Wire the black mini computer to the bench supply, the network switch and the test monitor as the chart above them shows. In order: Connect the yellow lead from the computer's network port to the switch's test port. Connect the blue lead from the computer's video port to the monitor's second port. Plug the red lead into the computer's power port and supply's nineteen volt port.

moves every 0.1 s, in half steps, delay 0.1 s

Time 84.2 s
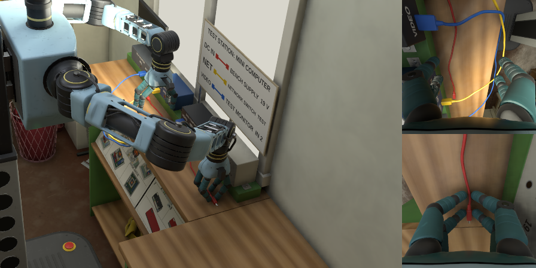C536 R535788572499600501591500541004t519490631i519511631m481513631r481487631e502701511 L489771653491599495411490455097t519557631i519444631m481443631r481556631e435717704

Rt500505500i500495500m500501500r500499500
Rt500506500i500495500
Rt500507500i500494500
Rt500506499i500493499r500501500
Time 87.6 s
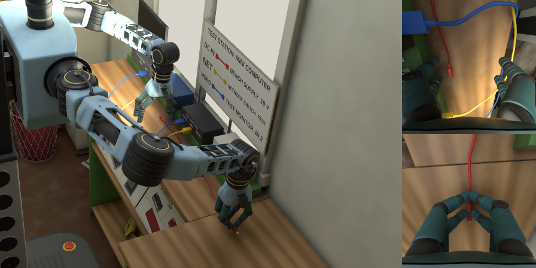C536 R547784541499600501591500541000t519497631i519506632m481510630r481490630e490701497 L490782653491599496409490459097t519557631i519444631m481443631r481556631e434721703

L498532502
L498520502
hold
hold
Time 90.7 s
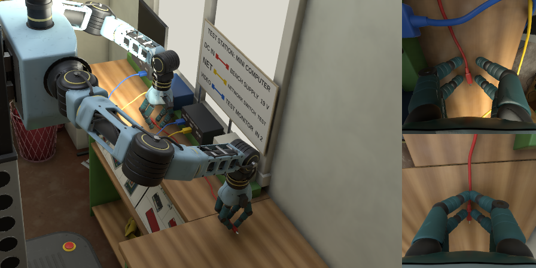C536 R547784541499600501591500541000t519497631i519506632m481510630r481490630e490701497 L490788654491600496409490459021t519519631i519482631m481482631r481518631e434724702

L501500504
L503500504
L503502504i500499500
hold
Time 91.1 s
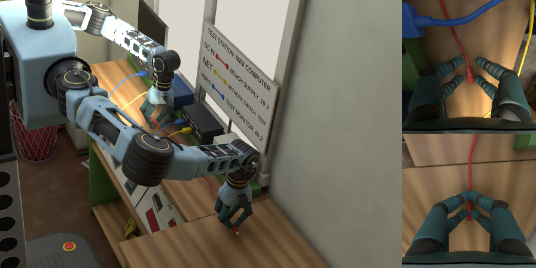C536 R547784541499600501591500541000t519497631i519506632m481510630r481490630e490701497 L491788654491600496409490459020t519519631i519482631m481482631r481518631e435724701

L502502502
L500500502i500498501m500498501
hold
Li500497501
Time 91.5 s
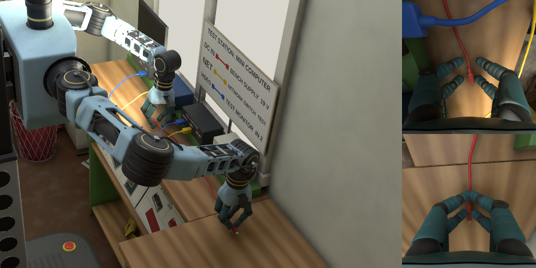C536 R547784541499600501591500541000t519497631i519506632m481510630r481490630e490701497 L492788654491600496409490459020t519519631i519483630m481483631r481519631e435724701

Li500497501m500497501
hold
L498502498503490496500i500497501
L499504496503478490500e495498505
L499506494506470487500i500497501
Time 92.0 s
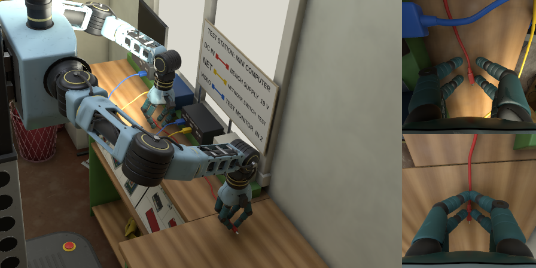C536 R547784541499600501591500541000t519497631i519506632m481510630r481490630e490701497 L492788654491600496410491458020t519519631i519482631m481482631r481519631e435724701

L497506494506468485500m500497501
L497506496504476488500i500497501
L496504497
Lm500499500
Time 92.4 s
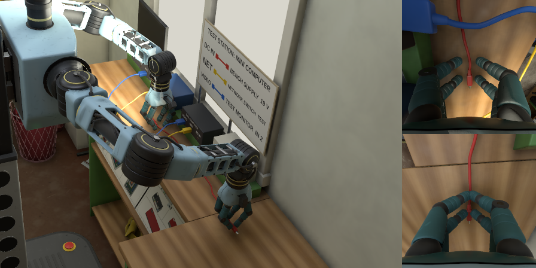C536 R547784541499600501591500541000t519497631i519506632m481510630r481490630e490701498 L492788653500600499417499444021t519519631i519481631m481480631r481518631e434724702

Li500498500
Lr500501500
Li500499500
Lt500495500i500505500m500505500r500495500
hold
Lt500495500i500506500
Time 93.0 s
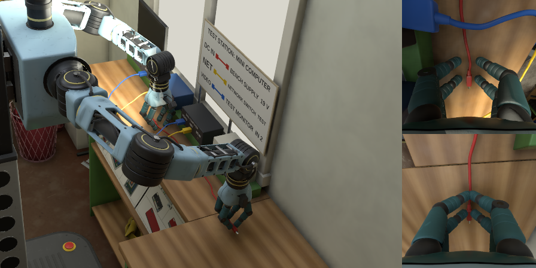C536 R547784541499600501591500541000t519497631i519506632m481510630r481490630e490701498 L492788653501600499418500442022t519518631i519480631m481480631r481518631e433724703

Lt500495500i500506500m500505500r500495500
Lt500495500i500506500m500506500r500495500
Lt500495500i500506500r500495500
Lt500495500i500506500m500506500r500495500
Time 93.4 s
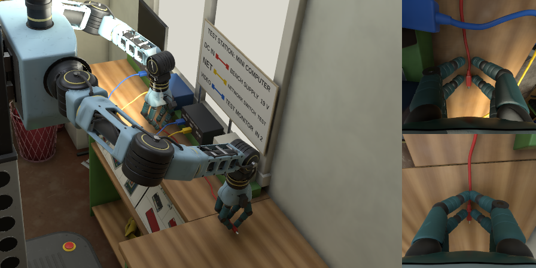C536 R547784541499600501591500541000t519497631i519506632m481510630r481490630e490701498 L492788653501600499418500442008t519511631i519487632m481484631r481512631e433724703

Lt500495500i500506500m500506500r500495500
Lt500499499i500503499m500503499r500498499
Lt500484491i500525486m500527487r500475486
Lt500470479i500542465m500545467r500458466
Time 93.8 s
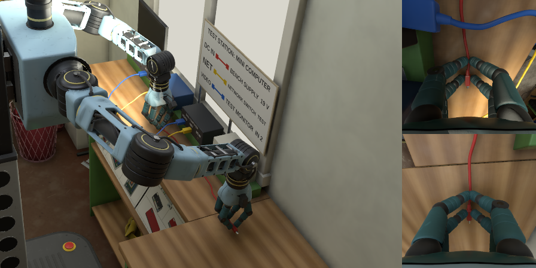C536 R547784541499600501591500541000t519497631i519506632m481510630r481490630e490701497 L492788653501600500418500442000t519507632i519491632m481485632r481510632e433724703

Lt500463469i500548447m500551449r500451448
Lt500465471i500547448m500550450r500452449
R498498500
Rr500546453 Li500546450
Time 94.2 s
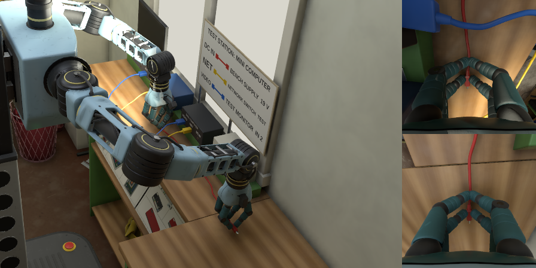C536 R547784541499600501591500541000t519497631i519506632m481510630r481490630e490701497 L492788653501600500418500442000t519504629i519495630m481487631r481507631e433724703

hold
hold
R487496508500488500500m500454454 L491480495
R476494517500474500500 L484456488500504500500
R469492522500462500500 L475440478500516500500
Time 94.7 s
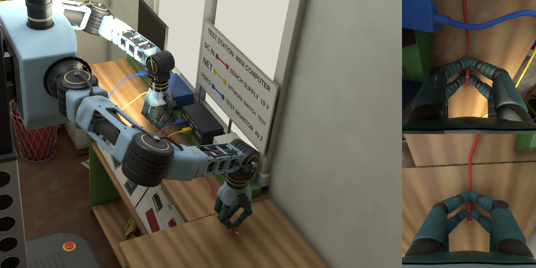C536 R546784542499600501590500544000t519497631i519506632m481510630r481490630e490701497 L492787653501600499418500442000t519504629i519495630m481487631r481507631e433724703

R465490523500458500500 L468440469500530500500
R465490523502458500500 L463446463500542500500
R465490523502458500500 L459450460500546500500
R467490524500458502500 L457454458500548502500
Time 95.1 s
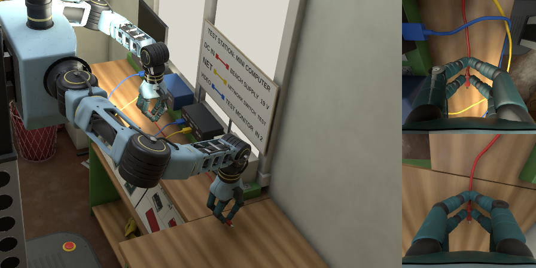C536 R541782545499600501577500563000t519497631i519506632m481510630r481490630e488701496 L487777648501600499410501457000t519504629i519495630m481487631r481507631e433721704

R466490526500458502500 L458456454500548502500
R466490526500458502500 L462460451500548502500
R467492524500458500500 L469464445500546500500e529482480
R467492522500458500500 L482470441500546500500
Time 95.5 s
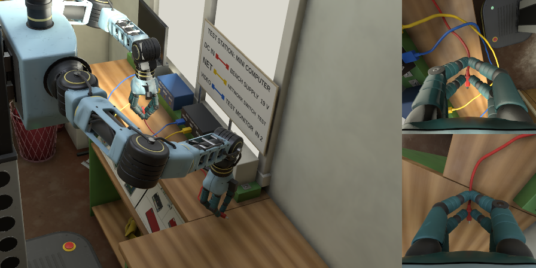C536 R536781549498600500560501580000t519497631i519506632m481510630r481490630e488701495 L480770640501600499401500483000t519504629i519495630m481487631r481507631e435719703

R469492522500458500500 L492478436500548500500
R470490524502458502500 L505484436500548500500
R472490527502458502500 L513492437500548500500
R474490527500460502500e509492507 L516496440500546500500e529498466
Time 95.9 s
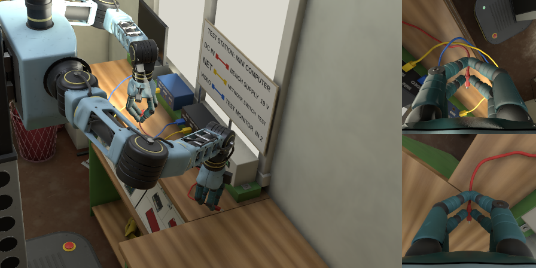C536 R531780553498600500539500592000t519497631i519506632m481510630r481490630e487701495 L480767630500600500401500510000t519504629i519495630m481487631r481507631e442716698

R476490529500458500500 L520498442500546500500e539492447
R480488530500458500500e515492512 L526498445500546500500
R482490530500458500500e516494512 L531500448500548500500
R486488530500458502500e520492515 L540502455498548498500
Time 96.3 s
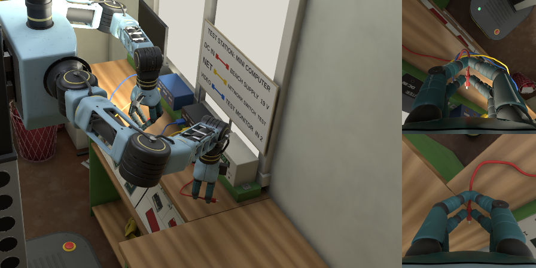C536 R527778558498600500516500599000t519497631i519506632m481510630r481490630e488701496 L484767620500600500407500536000t519504629i519495630m481487631r481507631e448715689

R488490531500458502500e520496515 L545506464498548498500
R491490533502458502500e520496517 L550508474498546498500
R493490533502460500500e522496517 L553510483500546498500
R498490532500458500500e523494521 L556514489500546498500
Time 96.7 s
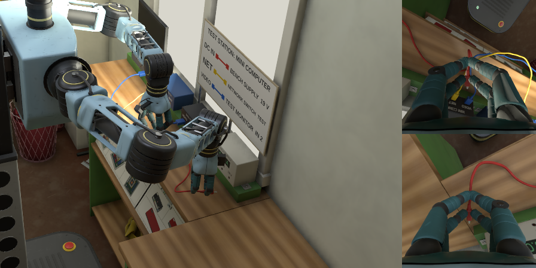C536 R526777563497600500492500600000t519497631i519506632m481510630r481490630e491699499 L492768614499600500420500560000t519504629i519495630m481487631r481507631e453714681

R502490533500458500500e525494526 L557516496500548498500
R508492529500458500500e525492528 L558522504498548498500
R516496528500460500500 L555526509498546498500
R523498525500468500500 L548530517500538498500
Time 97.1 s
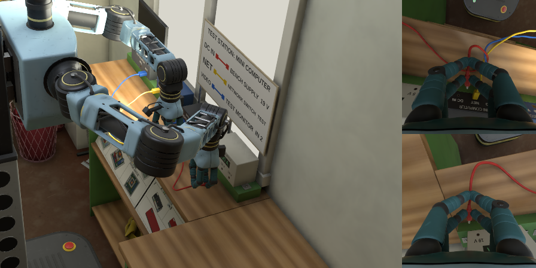C536 R527775568497600499468500595000t519497631i519506632m481510630r481490630e495698502 L502771613499600500439500579000t519504629i519495630m481487631r481507631e455713675

R527500522500478500500 L540530519500528498500
R520500515500488500500 L526522516
hold
hold
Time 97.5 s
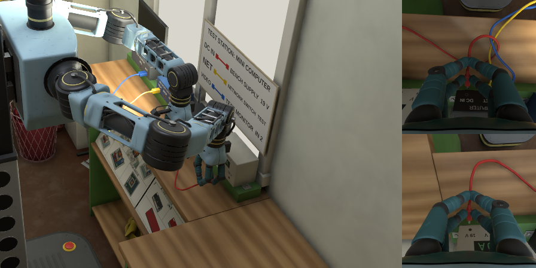C536 R531776571497600498456500590000t519497631i519506632m481510630r481490630e499698507 L508776616499600500452500588000t519504629i519495630m481487631r481507631e456714672

hold
L498498502500500498500
R498498502500500498500
hold
hold
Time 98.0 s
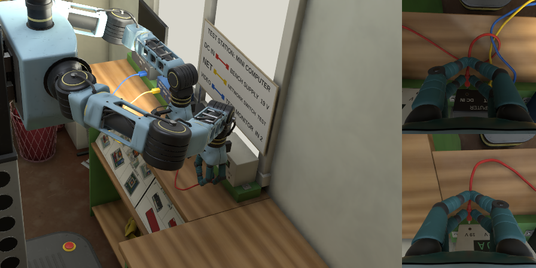C536 R531776571497600498456500590000t519497631i519506632m481510630r481490630e499698507 L508776616500600500453500588000t519504629i519495630m481487631r481507631e456714672

hold
hold
hold
hold
hold
Lt500467473
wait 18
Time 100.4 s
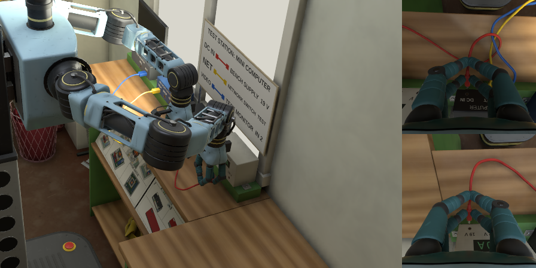C536 R531776571497600499456500590000t519497631i519506632m481510630r481490630e499698507 L509776616500600500453500588000t519504629i519495630m481487631r481507631e456714672

hold
R507500505500498500500 L505500505500502500500
R517500510500496500500 L515500510498504502500
R520500513 L520500513
R520500513 L520502513
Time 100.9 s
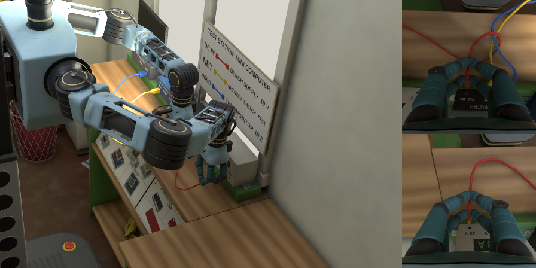C536 R532776572497600499455500589000t519497631i519506632m481510630r481490630e500698508 L510776617500600500453500588000t519504629i519495630m481487631r481507631e456714672

R515502510 L515502510
R509502507 L509502505500500498500
R505504505 L505504505
R505504505 L505504505
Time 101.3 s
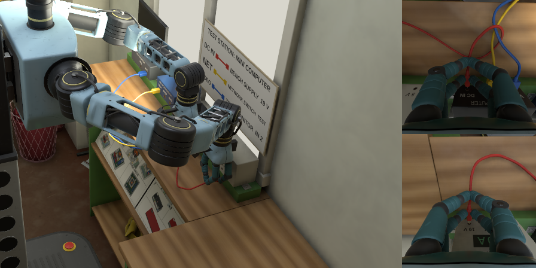C536 R536776573497600498454500589000t519497631i519506632m481510630r481490630e502698511 L513776618499600499454501589000t519503629i519495630m481487631r481507631e456714670

R507502505 L507502507
R509500507 L509500507
R509498505
L505500505
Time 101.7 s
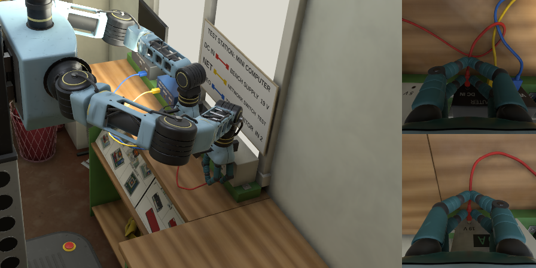C536 R537777574497600499454500589000t519497631i519506632m481510630r481490630e503698512 L514777619500600499454501589000t519503629i519495630m481487631r481507631e456714670

hold
hold
hold
R509500505 L507500505
R513500508 L513500508
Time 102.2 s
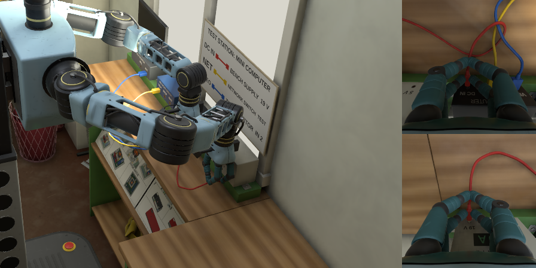C536 R537777574497600498454500589000t519497631i519506632m481510630r481490630e503698512 L514777619500600499454501589000t519503629i519495630m481487631r481507631e457714669

R519502511 L519502511
R520502513 L520504513
L518504513
R519504511
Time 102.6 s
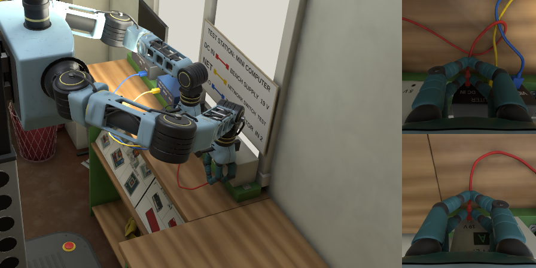C536 R538777574497600498454500589000t519497631i519506632m481510630r481490630e504698514 L515777619499600499454501589000t519503629i519495630m481487631r481507631e457714668

hold
hold
hold
R502500502 L502500502
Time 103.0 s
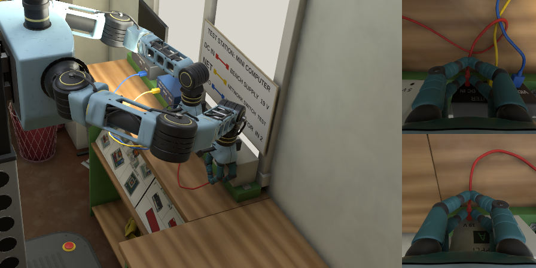C536 R539777575497600498454500589000t519497631i519506632m481510630r481490630e504698514 L516777620500600499454501589000t519503629i519495630m481487631r481507631e457714667

R494500499 L492500499
R492498497 L492500499
L492498499
hold
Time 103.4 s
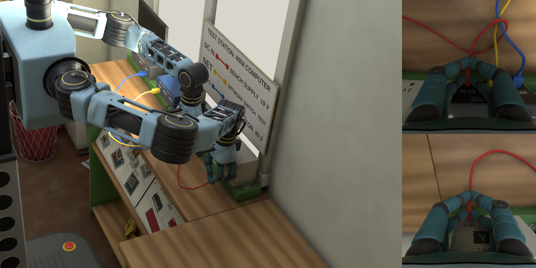C536 R539777575497600499454500589000t519497631i519506632m481510630r481490630e503698513 L516777620500600499454501589000t519503629i519495630m481487631r481507631e457714669

hold
hold
hold
R498498502t500537468i500452446m500454455r500546454 L498498502m500550451r500454451
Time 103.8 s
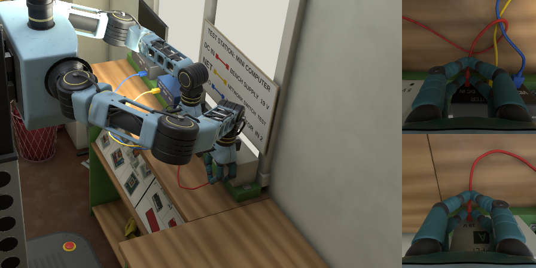C536 R539777575497600499454500589000t519497631i519506632m481510630r481490630e503698512 L516777620500600499454501589000t519503629i519495630m481487631r481507631e457714669

R500500502t500527479i500460464m500462470r500539469 L500498502t500476483i500538467m500542467r500461467
Rt500505494i500486489m500485492r500515491 Lt500497497i500513491m500519490r500486491
Rt500487500i500509499m500506501r500494501 Lt500513502i500490500m500497499r500509500
Rt500484500i500513499m500509501r500491501 Lt500515502i500486501m500494500r500512500
Rt500485501i500515501m500510501r500490501 Lt500516502i500485501m500493500r500512500
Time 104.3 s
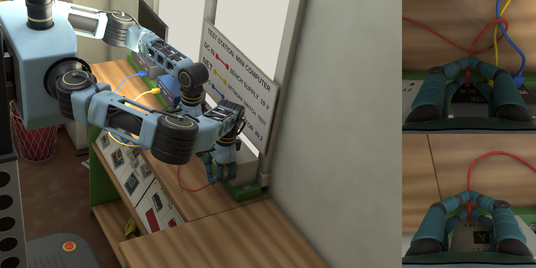C536 R539777575497600499454500589000t519494630i519507630m481511630r481489630e503698513 L516777620500600499454501589000t519507629i519494630m481487631r481509631e457714669

Rt500493501i500509501m500507501r500493501 Lt500509501i500491501m500494500
Rm500502500r500498500 Lt500502500i500497500m500498500r500502500
Ri500500501 Lt500498500
R494488499t500488500i500513500m500512500r500488500 L492488499t500511500i500487500m500487500r500512500
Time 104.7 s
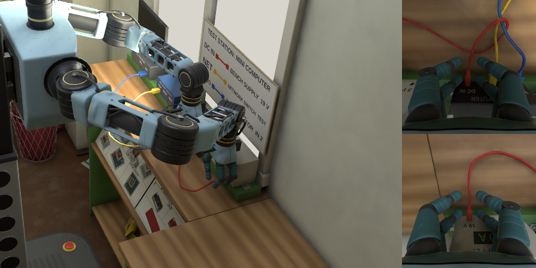C536 R539777575497600499454500589022t519481631i519519631m481520631r481480631e503698513 L516777620500600499454501589024t519521631i519481631m481480631r481520631e457714669

R485470494t500476500i500524500m500523500r500476500 L483470494t500523500i500476500m500477500r500523500
R470450486m500522500r500478500 L465450491m500478500
R453436475 L443434490r500515500e497470538
R438430465 L422430492e494472546
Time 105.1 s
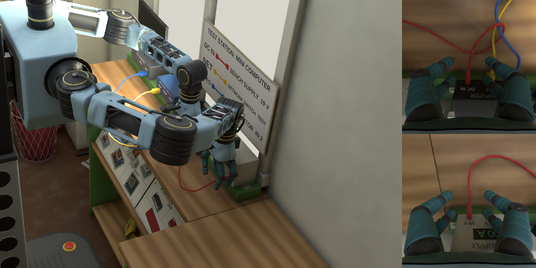C536 R537773574498600499454500589059t519462632i519537632m481536631r481464632e502697511 L514773619500600499454501589059t519538631i519464631m481464631r481536631e456713671

R429430458500500498500 L410432494e487476553
R423434455 L402438497502502502500e485480548
R420438453 L399440498
R421444455500500500500 L401444499
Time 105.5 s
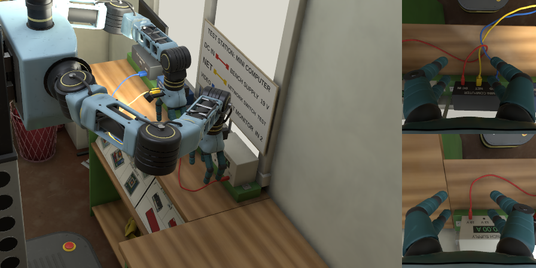C536 R527762568499600499454500589070t519457631i519543631m481543631r481458631e493697500 L501762618501600499454501589069t519543631i519458631m481457631r481543631e454709680

R427448458 L407448500
R438456463500502500500 L421454501
R449464471 L435464501
R463474479 L453474502
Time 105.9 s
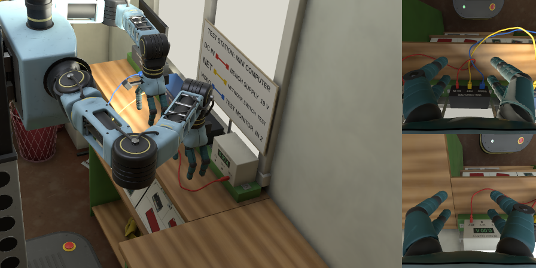C536 R515753560500600500455500589070t519457631i519543631m481543631r481458631e482699492 L486753617501600500455501589070t519543631i519457631m481457631r481543631e452706686

hold
hold
hold
hold
